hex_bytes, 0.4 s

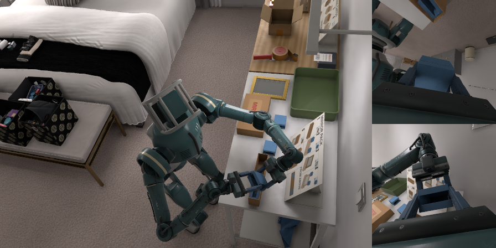R 90 1407 723, 94 19 27, 28 -2 -96, 69. L 108 1438 727, -75 62 -23, 28 -3 -96, 69. Base. Camera 2491, -13 78 61, 99 17 0

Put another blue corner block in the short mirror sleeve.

800800800800800800763800800800800800800327800800800
